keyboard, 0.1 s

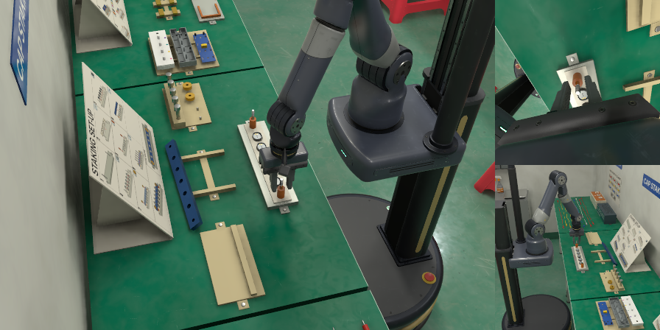R 85 1064 987, -1 100 0, -97 -1 -25, 30. Base. Camera 1925, 0 71 71, 100 0 0

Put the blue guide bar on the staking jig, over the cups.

> a3 r18 w1 z18
